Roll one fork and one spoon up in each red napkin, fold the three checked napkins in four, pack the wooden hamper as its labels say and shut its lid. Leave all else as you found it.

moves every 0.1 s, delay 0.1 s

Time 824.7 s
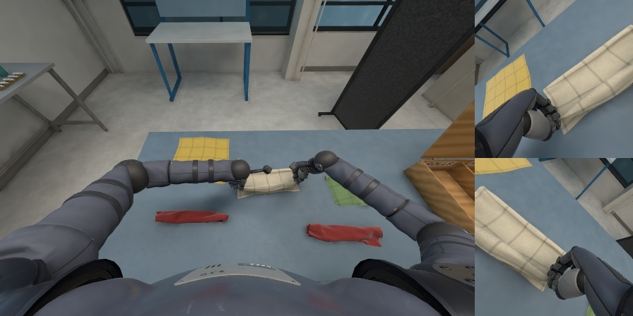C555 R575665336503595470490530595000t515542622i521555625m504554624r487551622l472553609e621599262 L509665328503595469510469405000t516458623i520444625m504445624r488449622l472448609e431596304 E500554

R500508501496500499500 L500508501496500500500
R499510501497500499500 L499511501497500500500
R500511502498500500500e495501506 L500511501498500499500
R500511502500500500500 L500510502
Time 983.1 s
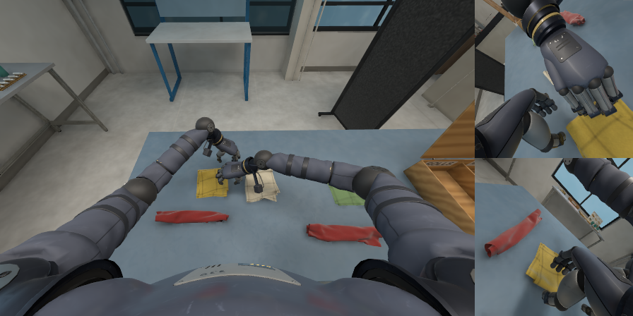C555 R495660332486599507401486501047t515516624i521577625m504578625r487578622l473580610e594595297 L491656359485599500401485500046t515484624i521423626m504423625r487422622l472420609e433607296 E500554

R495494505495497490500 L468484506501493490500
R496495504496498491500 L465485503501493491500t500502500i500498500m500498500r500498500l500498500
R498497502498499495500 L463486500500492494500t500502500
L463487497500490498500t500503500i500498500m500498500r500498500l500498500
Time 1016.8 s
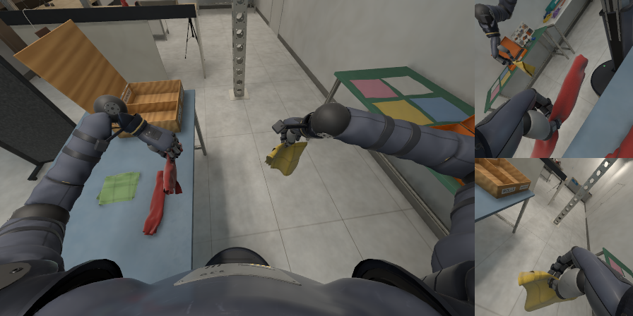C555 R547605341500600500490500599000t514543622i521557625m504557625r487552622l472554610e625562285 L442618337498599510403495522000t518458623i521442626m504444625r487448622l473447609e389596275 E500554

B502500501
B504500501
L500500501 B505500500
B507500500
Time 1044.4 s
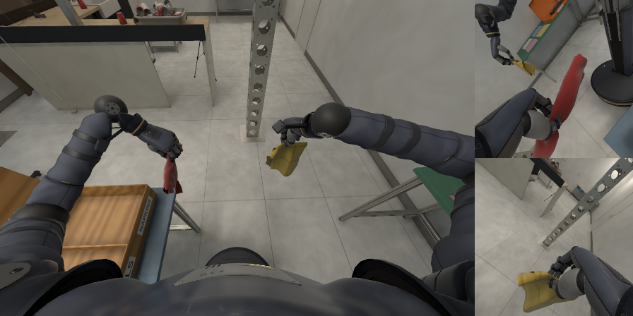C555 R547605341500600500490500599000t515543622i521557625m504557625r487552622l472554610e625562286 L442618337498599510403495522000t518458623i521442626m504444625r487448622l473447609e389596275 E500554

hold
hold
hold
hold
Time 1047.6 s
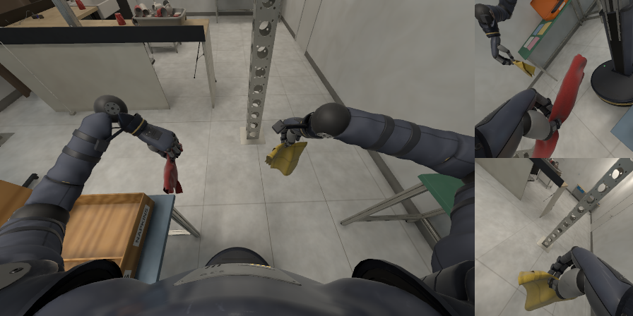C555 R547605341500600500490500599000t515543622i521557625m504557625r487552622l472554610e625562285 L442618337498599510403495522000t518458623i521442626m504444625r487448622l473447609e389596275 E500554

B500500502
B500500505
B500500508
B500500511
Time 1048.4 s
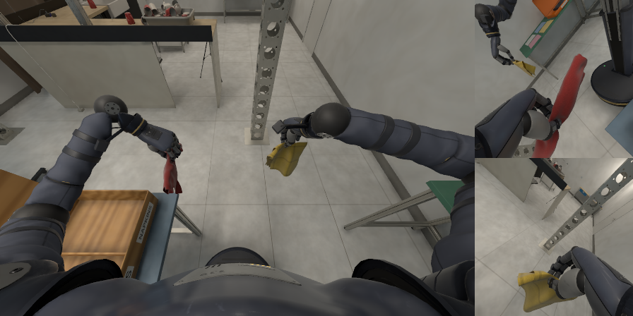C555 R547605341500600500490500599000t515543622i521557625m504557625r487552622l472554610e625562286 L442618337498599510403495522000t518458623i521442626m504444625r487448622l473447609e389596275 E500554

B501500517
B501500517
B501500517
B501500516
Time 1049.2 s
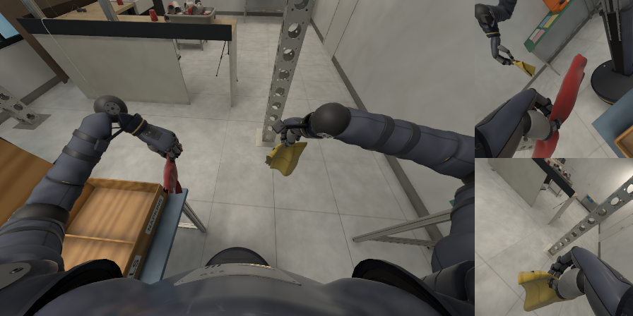C555 R547605341500600500490500599000t515543622i521557625m504557625r487552622l472554610e625562285 L442618337498599510403495522000t518458623i522442626m504444625r487448622l473447609e390596275 E500554

B500500506
hold
B500500501
B500500502
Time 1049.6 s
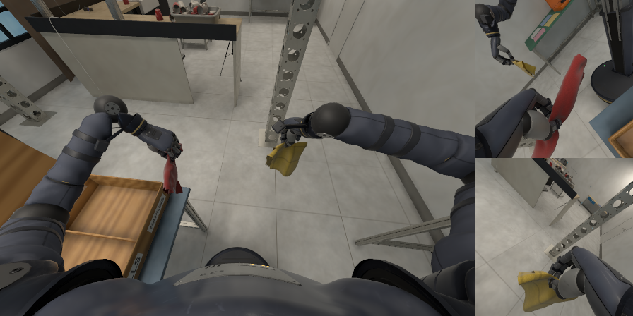C555 R547605341500600500490500599000t515543622i521557625m504557625r487552622l472554610e625562285 L442618337498599510403495522000t518458623i522442626m504444625r487448622l473447609e390596275 E500554

B501500505
B501500508
B501500511
B500500512
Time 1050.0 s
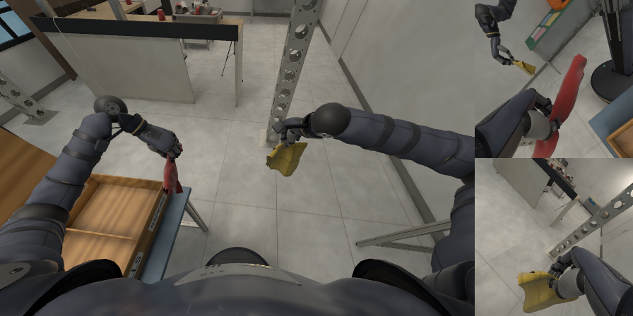C555 R547605341500600500490500599000t515543622i521557625m504557625r487552622l472554610e625562286 L442618337498599510403495522000t518458623i522442626m504444625r487448622l473447609e389596275 E500554

B501500514
B501500515
B501500517
B501500517
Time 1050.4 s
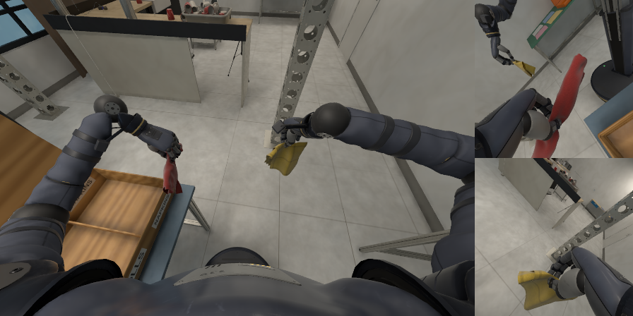C555 R547605342500600500490500599000t515543622i521557625m504557625r487552622l472554610e625562286 L442618337498599510403495522000t518458623i522442626m504444625r487448622l473447609e389596275 E500554

B501500517
B501500516
B501500516
B501500514
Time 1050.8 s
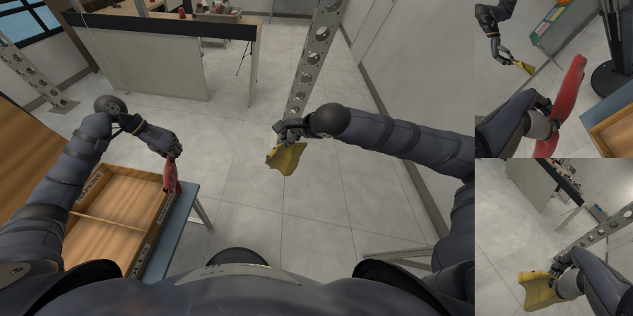C555 R547605341500600500490500599000t515543622i521557625m504557625r487552622l472554610e625562286 L442618337498599510403495522000t518458623i522442626m504444625r487448622l473447609e390596275 E500554

B500500512
B500500510
B500500509
B501500506
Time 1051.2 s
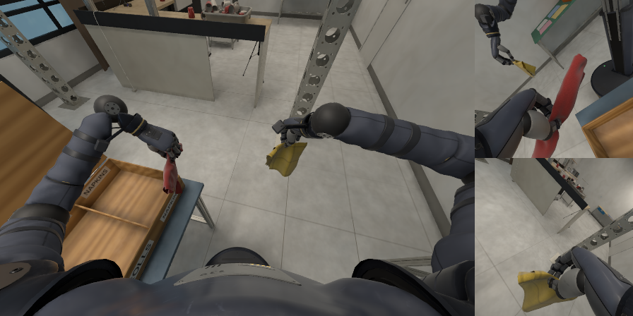C555 R547605341500600500490500599000t515543622i521557625m504557625r487552622l472554610e625562286 L442618337498599510403495522000t518458623i522442626m504444625r487448622l473447609e389596274 E500554

hold
B500500501
B500500503
B500500505
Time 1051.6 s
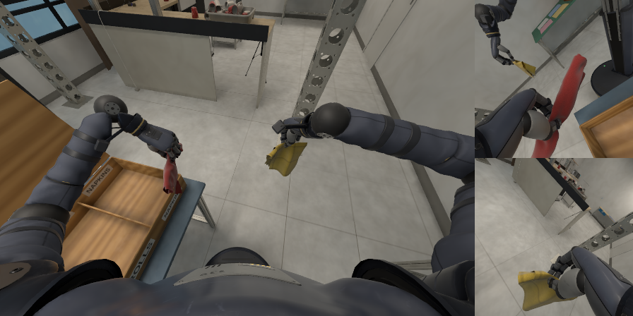C555 R547605341500600500490500599000t515543622i521557625m504557625r487552622l472554610e625562286 L442618337498599510403495522000t518458623i522442626m504444625r487448622l473447609e390596275 E500554

B500500508
B500500511
B501500513
B501500514
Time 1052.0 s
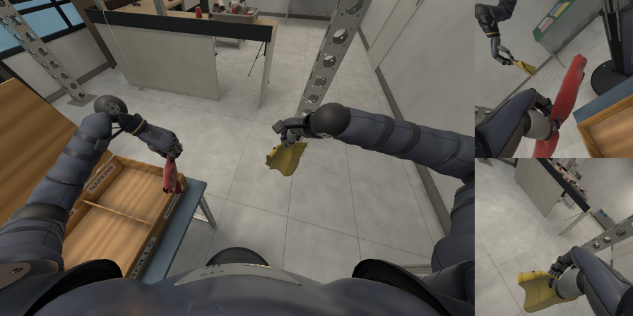C555 R547605341500600500490500599000t515543622i521557625m504557625r487552622l472554610e625562286 L442618337498599510403495522000t518458623i522442626m504444625r487448622l473447609e389596275 E500554

B501500515
B501500517
B501500517
B501500517
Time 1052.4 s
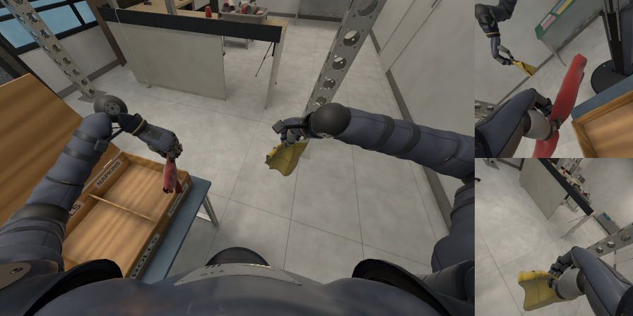C555 R547605341500600500490500599000t515543622i521557625m504557625r487552622l472554610e625562286 L442618337498599510403495522000t518458623i522442626m504444625r487448622l473447609e389596275 E500554

B501500516
B501500516
B501500514
B501500512
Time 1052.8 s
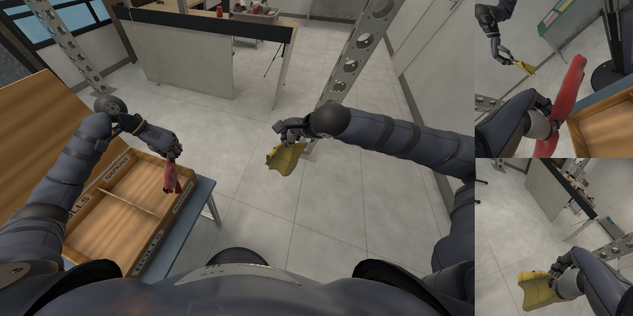C555 R547605341500600500490500599000t515543622i521557625m504557625r487552622l472554610e625562286 L442618337498599510403495522000t518458623i522442626m504444625r487448622l473447609e390596275 E500554

B500500510
Lm501505498 B500500508
B500500505
hold
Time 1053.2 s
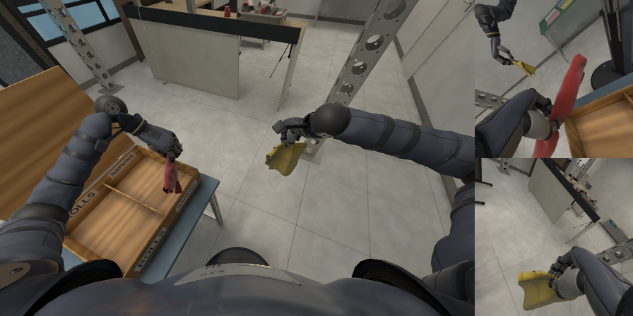C555 R547605341500600500490500599000t515543622i521557625m504557625r487552622l472554610e625562286 L442618337498599510403495522000t518458623i522442626m504444625r487448622l473447609e390596275 E500554

Lm500505498 B501500504
B501500512
B501500523
R498500500 L498500500i499513496 B502500534
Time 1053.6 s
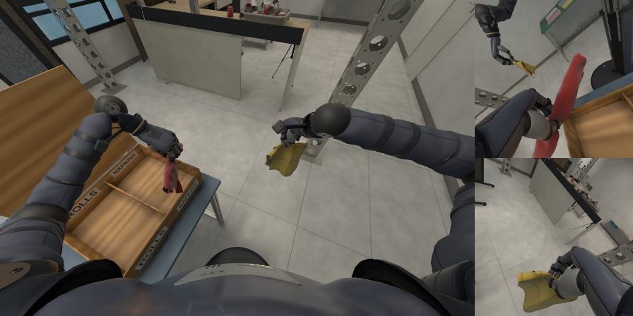C555 R547605341500600500490500599000t515543622i521557625m504557625r487552622l472554610e625562286 L442618337498599510403495522000t518458623i522442626m504444625r487448622l473447609e389596275 E500554

B503500543
Lr500501500 B503500552
L499500499t500484493m500505498r500502500l500501500 B503500559
R499499500 Li498513495 B503500566
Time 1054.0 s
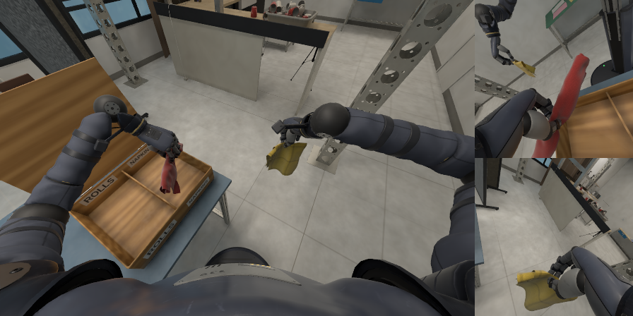C555 R547605341500600500490500599000t515543622i521557625m504557625r487552622l472554610e625562286 L442618337498599510403495522000t517458623i522443626m504444625r487448622l473447609e389595275 E500554

B504500572
Li499513495 B505500576
B505500579
B504500581
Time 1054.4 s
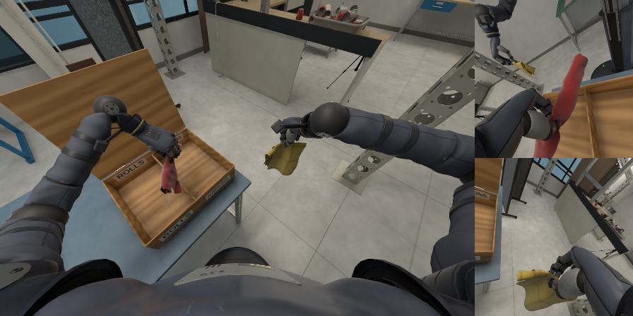C555 R547605342500600500490500599000t515543622i521557625m504557625r487552622l472554610e625562286 L442618337498599510403495522000t517459623i521443626m504445625r487449622l473448609e389595275 E500554

B504500582
B505500580
B505500577
L500499500 B504500574
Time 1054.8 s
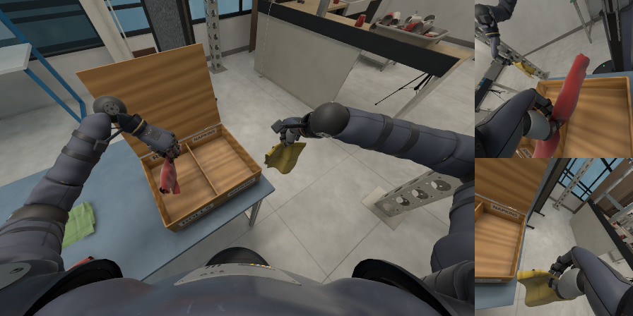C555 R547605342500600500490500599000t516543622i521557625m504557625r487552622l472554610e625562286 L442618337498599510403496522000t517459623i522443626m504445625r487449622l473448609e389595275 E500554

B504500569
B504500562
B503500554
R501500499 B502500546
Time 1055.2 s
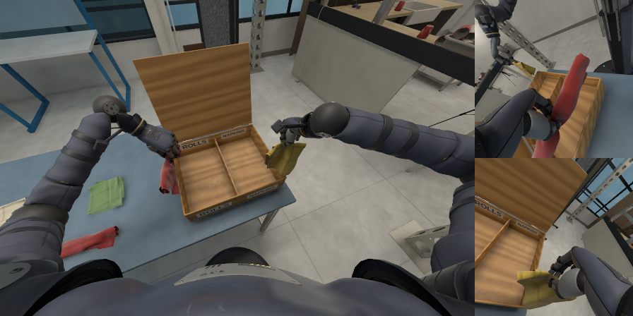C555 R547605342500600500490500599000t516543622i521557625m504557625r487552622l472554610e625562286 L442618337498599510403496522000t517459623i522443626m504444625r487449622l473448609e389595275 E500554

L501499500 B502500536
R502500499 B502500526
L502500500 B501500516
R502500500 L502500500
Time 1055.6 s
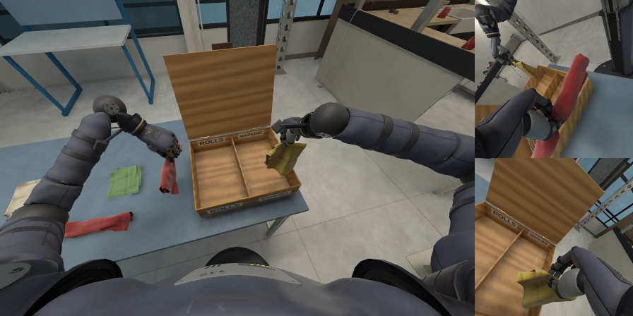C555 R547605342500600500490500599000t516543622i521557625m504557625r487552622l472554610e625562286 L442618337498599510403496522000t517459623i522443626m504444625r487449622l473448609e390595275 E500554

L502499500
hold
hold
hold
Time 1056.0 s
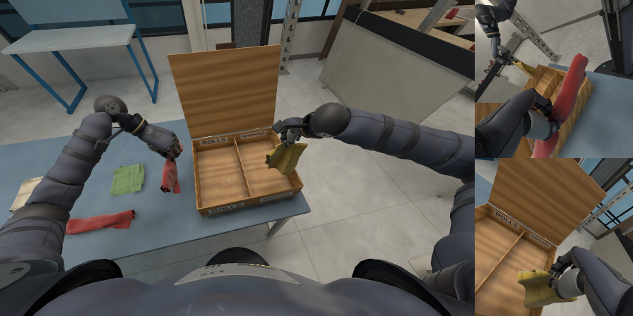C555 R547605342500600500490500599000t516543622i521557625m504557625r487552622l472554610e625562286 L442618337498599510403495522000t517459623i522443626m504444625r487449622l473448609e389596275 E500554

hold
hold
hold
hold
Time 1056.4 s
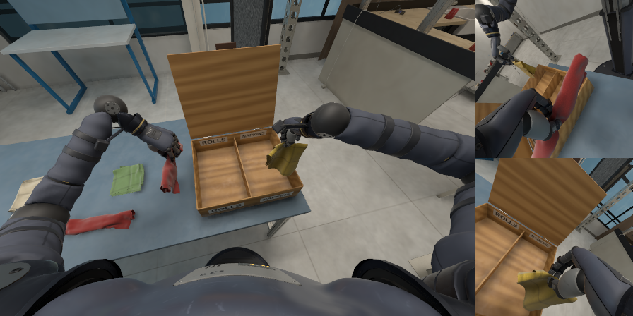C555 R547605342500600500490500599000t516543622i521557625m504557625r487552622l472554610e625562286 L442618337498599510403495522000t517459623i522443626m504444625r487449622l473448609e390595275 E500554

hold
hold
hold
hold
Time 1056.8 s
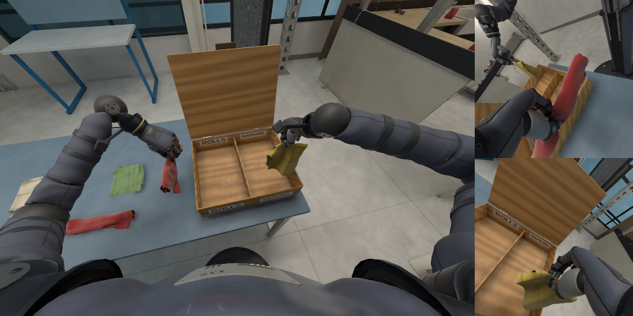C555 R547605342500600500490500599000t516543622i521557625m504557625r487552622l472554610e625562286 L442618337498599510403495522000t517459623i522443626m504444625r487449622l473448609e389595275 E500554

hold
hold
hold
hold
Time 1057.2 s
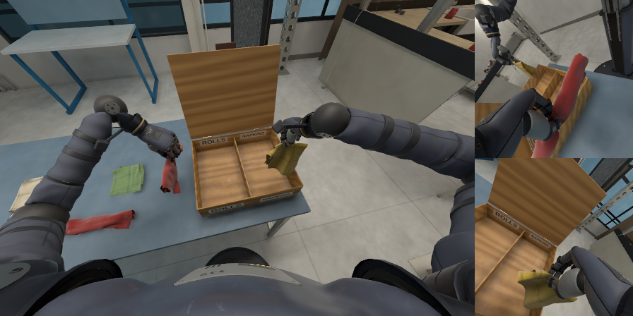C555 R547605342500600500490500599000t516543622i521557625m504557625r487552622l472554610e625562286 L442618337498599510403495522000t517459623i522443626m504444625r487449622l473448609e389595275 E500554

hold
hold
hold
hold
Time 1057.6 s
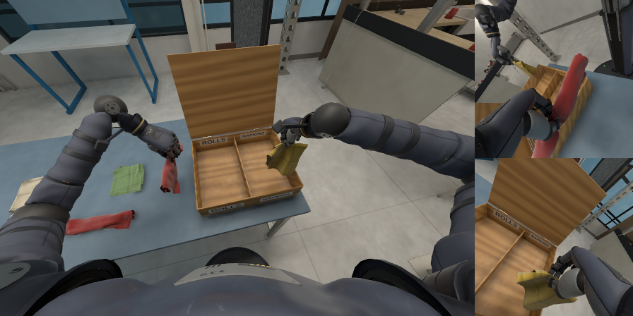C555 R547605342500600500490500599000t516543622i521557625m504557625r487552622l472554610e625562286 L442618337498599510403495522000t517459623i522443626m504444625r487449622l473448609e390595275 E500554

hold
hold
hold
hold
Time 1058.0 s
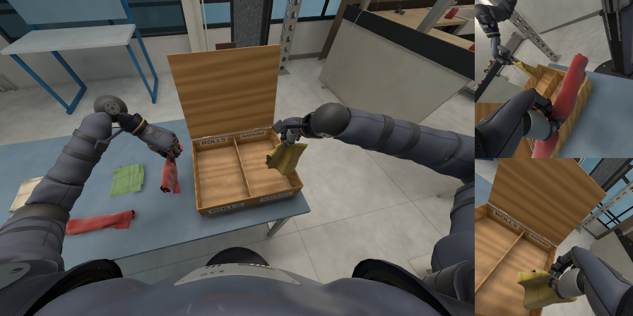C555 R547605342500600500490500599000t516543622i521557625m504557625r487552622l472554610e625562286 L442618337498599510403495522000t517459623i522443626m504444625r487449622l473448609e390595275 E500554

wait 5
L506500502501500502500
L512501504503500503500
L517502505504500505500
L519504506505501506500
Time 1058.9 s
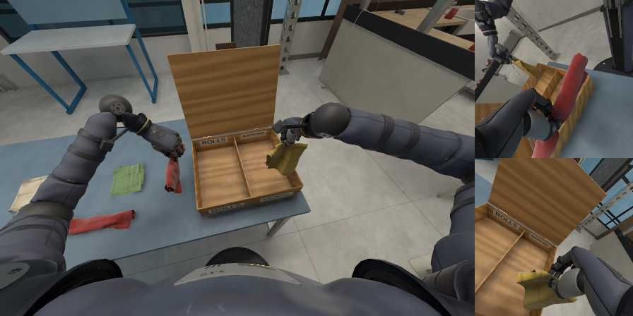C555 R547605342500600500490500599000t516543622i521557625m504557625r487552622l472554610e625562286 L445618338495599512403493522000t517459623i522443626m504444625r487449622l473448609e391596277 E500554

L521505506505501506500
L521507506505500506500
L521508507506500507500
L522510506505501507500
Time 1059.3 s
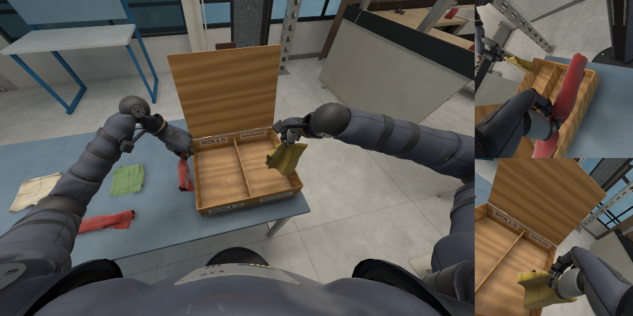C555 R547605342500600500490500599000t516543622i521557625m504557625r487552622l472554610e625562286 L454621341485597520404481522000t517459623i522443626m504444625r487449622l473448609e395597281 E500554

L522512506503501507500
L520513506500500507500
L519515506499500506500
L519517506499500506500
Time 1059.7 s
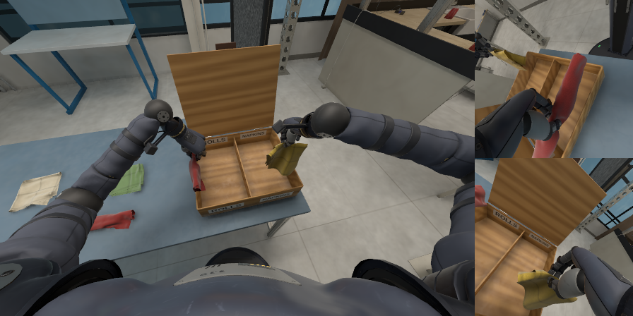C555 R547605342500600500490500599000t516543622i521557625m504557625r487552622l472554610e625562286 L462626344475594522407470522000t517459623i522443626m504444625r487449622l473448609e403599287 E500554

L518519505499500506500
L516519504499500505500
L514519504499500505500
L512518503499500505500
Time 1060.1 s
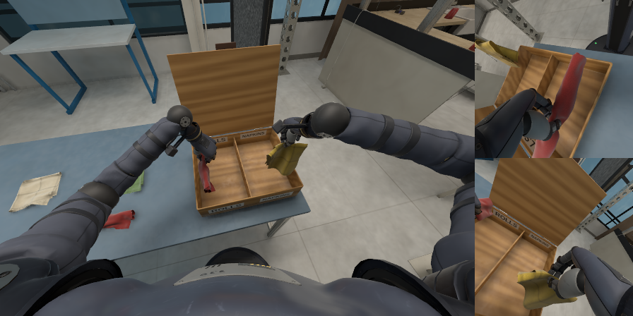C555 R547605342500600500490500599000t516543622i521557625m504557625r487552622l472554610e625562286 L469635346467592520410463522000t517459623i522443626m504444625r487449622l473448609e411601291 E500554

L511516502499500504500
L509514502500500503500
L504508501
hold
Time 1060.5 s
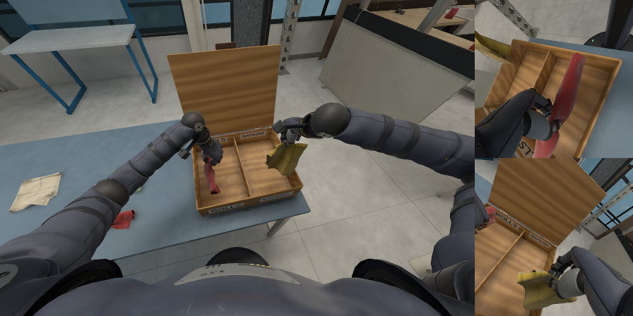C555 R547605342500600500490500599000t516543622i521557625m504557625r487552622l472554610e625562286 L473641347462590520412458523000t517459623i522443626m504444625r487449622l473448609e416603293 E500554

hold
hold
hold
hold
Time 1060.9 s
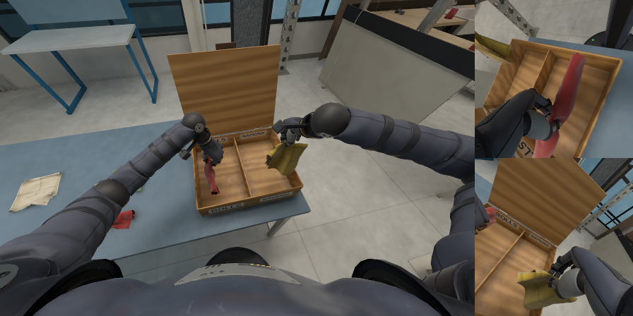C555 R547605342500600500490500599000t516543622i521557625m504557625r487552622l472554610e625562286 L473641347462590520412458523000t517459623i522443626m504444625r487449622l473448609e417603293 E500554

hold
hold
hold
hold
